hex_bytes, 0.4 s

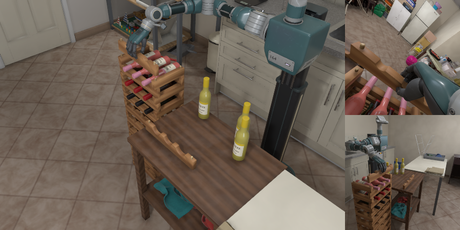R -185 869 1431, -9 99 -8, -74 -12 -66, 17, tips 17 32 125, 23 65 125, 4 63 124, -12 70 122, -28 72 109. Base. Camera 1146, -1 67 74, 100 1 0

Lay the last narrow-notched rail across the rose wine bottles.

7BA7C38DD800800800FAE800800800800800800800800800800800800800800800800800800
